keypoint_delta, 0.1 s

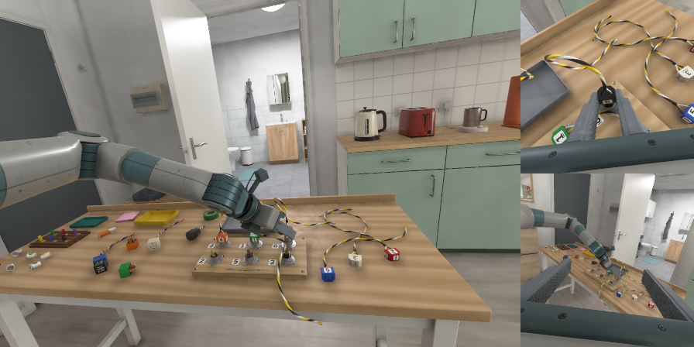R 223 68 58, -53 7 85, 85 0 53, 128. L 31 353 584, 50 71 50, 71 0 -71, 29. Camera 1233, -3 28 96, 99 12 0

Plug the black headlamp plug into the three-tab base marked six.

R500500500500500500500500500 L499507498481497522522497481
